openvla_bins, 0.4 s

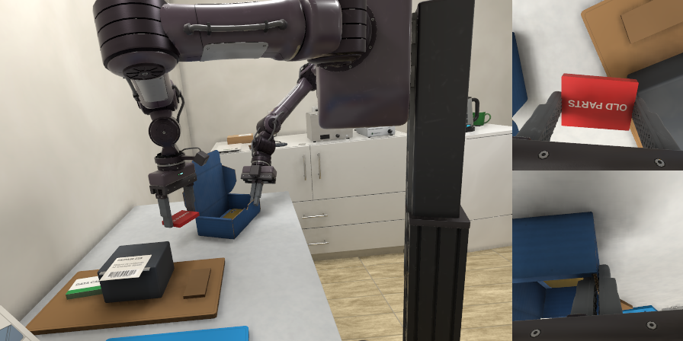R -6 103 1010, -16 91 -37, 92 0 -38, 3. L -185 110 751, 10 96 25, -46 27 -84, 72. Base. Camera 1227, -10 -96 -26

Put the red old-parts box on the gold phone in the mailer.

128 128 128 128 128 128 0 163 116 196 127 113 124 141 128 128 128
